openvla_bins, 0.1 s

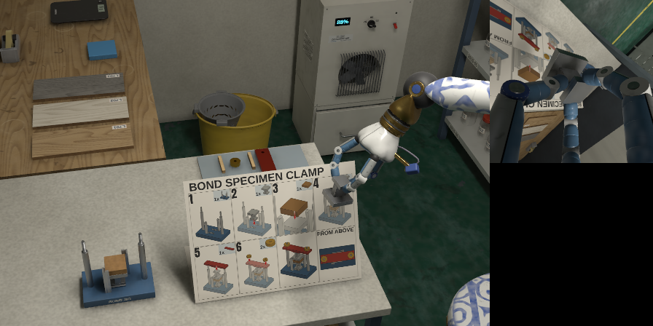R 219 41 1528, -55 75 36, -74 -24 -63, 27, tips 0 -13 144, 21 10 145, -25 13 145. Base. Camera 1362, 2 -77 -64

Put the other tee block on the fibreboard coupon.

128 128 128 128 128 128 21 128 128 128 128 128 128 128 128 128 132 142 122
